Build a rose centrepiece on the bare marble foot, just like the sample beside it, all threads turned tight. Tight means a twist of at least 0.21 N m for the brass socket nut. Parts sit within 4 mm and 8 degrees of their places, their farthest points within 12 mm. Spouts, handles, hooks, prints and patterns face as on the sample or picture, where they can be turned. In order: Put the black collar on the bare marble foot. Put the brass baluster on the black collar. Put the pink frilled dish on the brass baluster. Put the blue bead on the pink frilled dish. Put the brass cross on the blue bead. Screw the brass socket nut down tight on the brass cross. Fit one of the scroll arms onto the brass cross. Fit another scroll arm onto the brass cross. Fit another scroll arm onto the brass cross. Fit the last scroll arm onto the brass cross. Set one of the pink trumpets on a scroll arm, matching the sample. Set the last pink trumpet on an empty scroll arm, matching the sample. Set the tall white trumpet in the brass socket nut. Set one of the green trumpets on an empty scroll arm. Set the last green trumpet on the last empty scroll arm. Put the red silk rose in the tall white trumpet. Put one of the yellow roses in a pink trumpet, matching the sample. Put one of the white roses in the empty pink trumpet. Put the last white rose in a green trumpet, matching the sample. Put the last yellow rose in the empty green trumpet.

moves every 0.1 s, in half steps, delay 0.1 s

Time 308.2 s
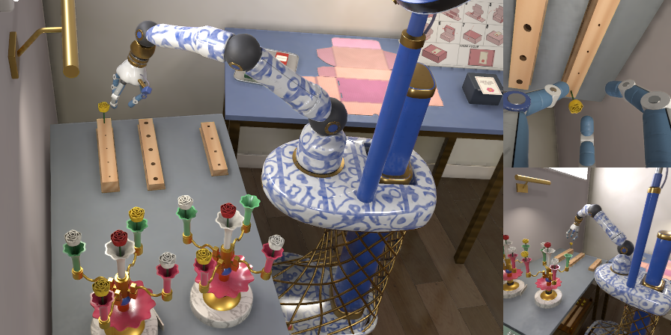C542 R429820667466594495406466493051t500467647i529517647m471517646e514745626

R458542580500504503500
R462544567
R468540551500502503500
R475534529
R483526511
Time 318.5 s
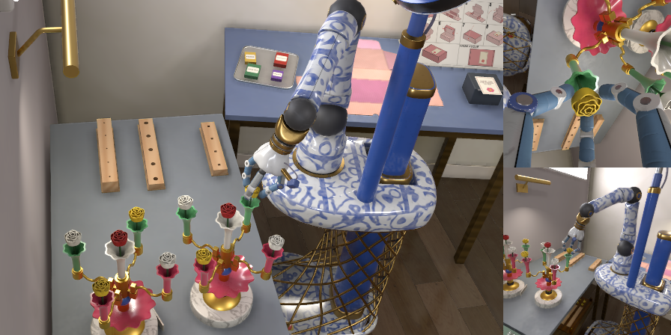C542 R530791546467594494406467497036t500474647i522513647m477513647e581707622

Rt500501499
Rt500496499i504503499m497502499
Rt500491500i508505500m492505500
hold
Rm495503500
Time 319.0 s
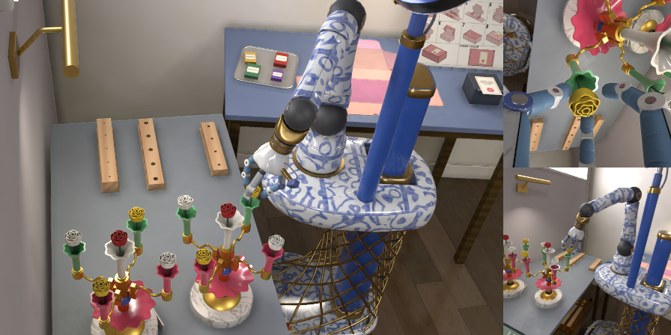C542 R530791546467594494406467497049t500467647i528516647m472516647e581707622

hold
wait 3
R505500506
R509502511t500504499i497498499m502499500
R508500509t500506499i495497499m504498500
R504500502t500506500i495497500
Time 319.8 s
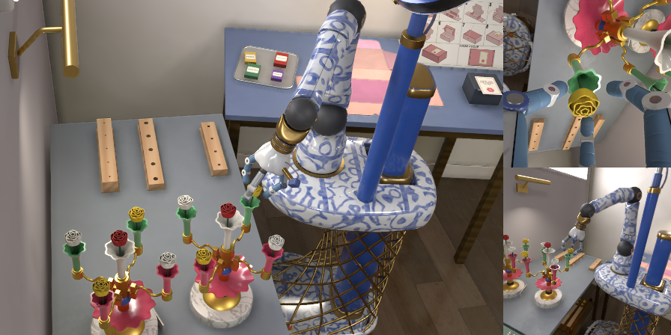C542 R531792548467594494406467497051t500467647i529517647m471517646e581707623

Rt500504500i496498500m504498500
Rt500504500i496498500m504498500
Rt500505500i496497500m504498500
Ri496497500m504498500
Rt500504500i496497500m504497500
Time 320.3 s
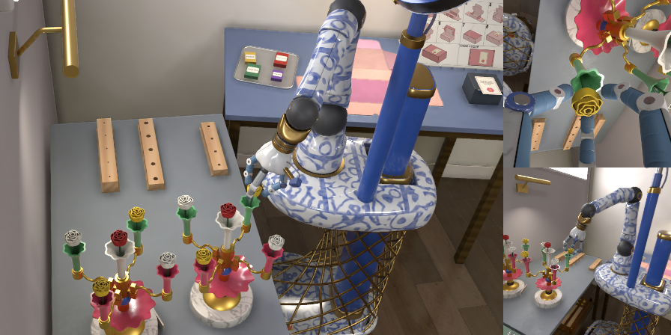C542 R531792548467594494406467497037t500474646i523513647m476514646e581707623

Rt500505500i496498500m504497500
Rt500502500i496498500m504497500
Ri498499499m502499499
Rt500503499i496497498m504497498
hold
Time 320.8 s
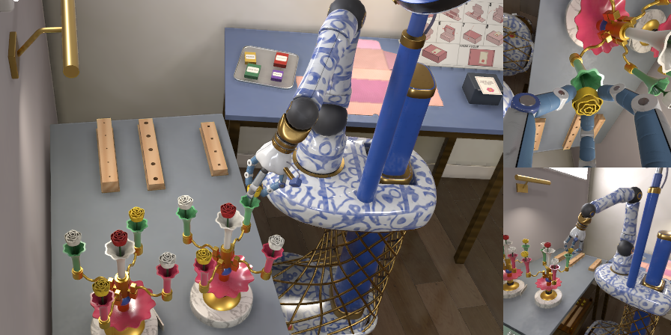C542 R532792548467594494406467497031t500477647i520511647m479513647e581707623

Rt500503498i496498498
hold
hold
hold
R500496500502500499500
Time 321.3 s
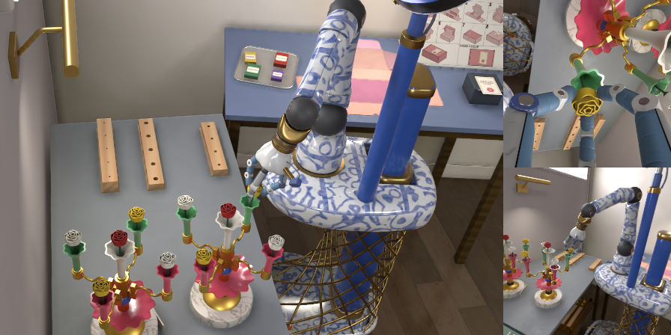C542 R531792548467594494406467497030t500477646i519511646m479512646e581707623

R500492500502500496500t500502499i498499499m502499499
R495492497508500491500t500501500i499499500
R490496495514498488500i499500500
R491498492514500488500m501499500
R492498494512500490500i499500500
